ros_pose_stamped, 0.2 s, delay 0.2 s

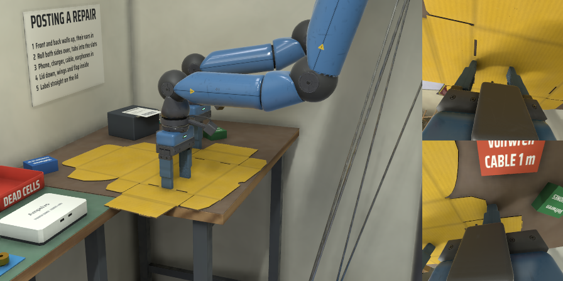R 546 -68 12, 0 0 -100, -14 -99 0, 0. L 484 205 15, 0 0 -100, -14 -99 0, 70. Base. Camera -40 1342 492, 34 -89 -29, -93 -36 0
right_pose: {position: {x: 0.5457, y: -0.0681, z: 0.0120}, orientation: {x: 0.998, y: -0.070, z: 0.000, w: 0.000}}
right_gripper: {position: 0.0000}
left_pose: {position: {x: 0.4845, y: 0.2050, z: 0.0149}, orientation: {x: -0.998, y: 0.068, z: -0.001, w: 0.001}}
left_gripper: {position: 0.0697}
base: {forward: 0.0000, left: 0.0000, turn_left: 0.000}

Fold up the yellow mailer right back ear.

right_pose: {position: {x: 0.5492, y: -0.0577, z: 0.0380}, orientation: {x: 0.998, y: -0.067, z: 0.000, w: 0.001}}
right_gripper: {position: 0.0003}
left_pose: {position: {x: 0.4845, y: 0.2044, z: 0.0038}, orientation: {x: -0.998, y: 0.069, z: 0.002, w: -0.001}}
left_gripper: {position: 0.0700}
base: {forward: 0.0003, left: 0.0002, turn_left: 0.001}
